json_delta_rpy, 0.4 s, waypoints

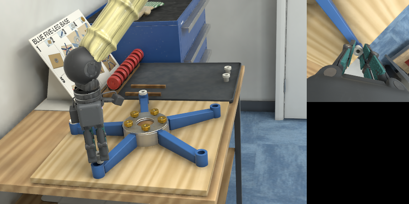R 826 131 89, 0 0 -100, -28 96 0, 24. Base. Camera 481 1058 657, 18 -89 -42, -98 -15 -10

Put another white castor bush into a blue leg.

{"arm": {"position": {"x": 0.6, "y": 0.3, "z": -1.4}, "rotation": {"roll": 0.0, "pitch": 0.1, "yaw": 0.0}, "grip": 0.00}}
